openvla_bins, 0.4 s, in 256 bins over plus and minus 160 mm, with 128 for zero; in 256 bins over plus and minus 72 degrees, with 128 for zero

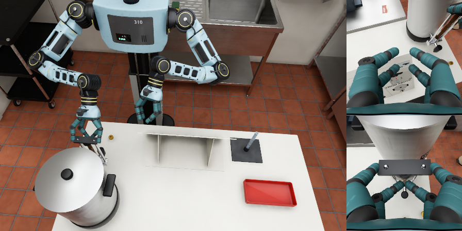R -340 89 909, -7 99 13, -100 -7 2, 85, tips 19 -49 131, 19 52 132, -19 8 128, -19 -8 127. L -113 10 930, -28 94 19, -93 -32 19, 18, tips 19 17 131, 19 -17 131, -19 -17 131, -19 17 131. Base. Camera 1984, 3 -57 -82

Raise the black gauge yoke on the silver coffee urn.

100 97 121 128 124 122 166 128 109 130 128 157 132 128 153 130 128 104 130 57 124 110 123 120 118 40 128 128 128 128 128 128 128 128 128 128 128 128 128 128 128
